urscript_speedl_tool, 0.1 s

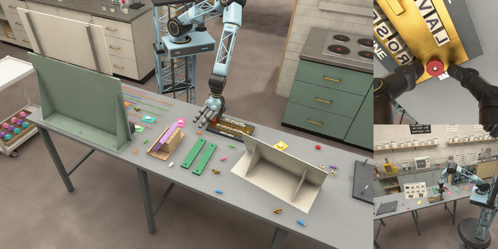R 163 1144 1339, -2 100 -1, -85 -2 -52, 34, tips 0 -29 176, 30 125 157, 0 28 178, -30 125 157. Base. Camera 1192, -1 66 75, 100 1 0

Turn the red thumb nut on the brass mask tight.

speedl(in_tool([0.000, 0.000, 0.000, 0.00, 0.00, 0.00]), a=5)
rq_move(210)
set_thumb([0.000, 0.030, -0.001])
set_index([0.000, 0.000, 0.000])
set_middle([0.000, -0.026, 0.000])
set_ring([0.000, 0.000, 0.000])
set_base([0.000, 0.000, 0.00])
